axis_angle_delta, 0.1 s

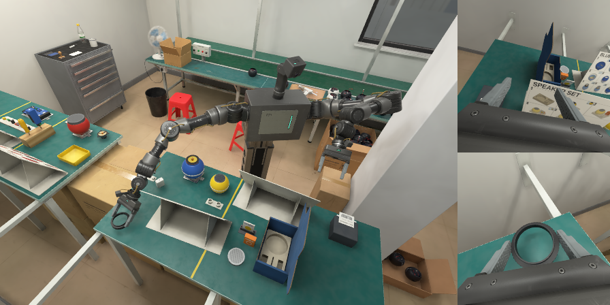R 522 -882 64, 58 -50 -64, -65 -76 0, 91. L 564 123 381, 67 -38 -64, -50 -87 0, 88. Base. Camera 1194 -466 1140, -72 13 -68, 12 99 5

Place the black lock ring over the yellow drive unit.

right position: 0.0 0.0 0.0; gripper: 8.1
left position: 0.0 0.0 0.0; gripper: 8.9
base: 0.0 0.0 -0.1
